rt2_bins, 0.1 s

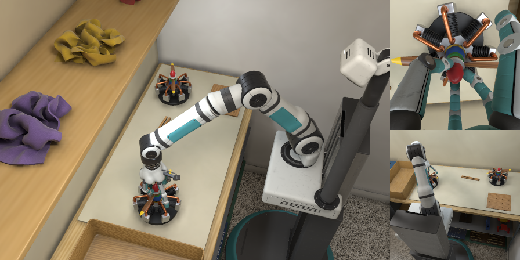R 577 265 162, 0 0 -100, 88 48 0, 21, tips 0 -18 146, 90 -30 145, 12 15 146, -11 15 146, -94 -30 143. Base. Camera 173 1082 1487, 19 -64 -74, -96 -28 0

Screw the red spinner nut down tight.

0 128 128 128 128 127 88 244 128 128 128 128 128 128 128 128 128 128 128 128 129 128 128 128 128 128
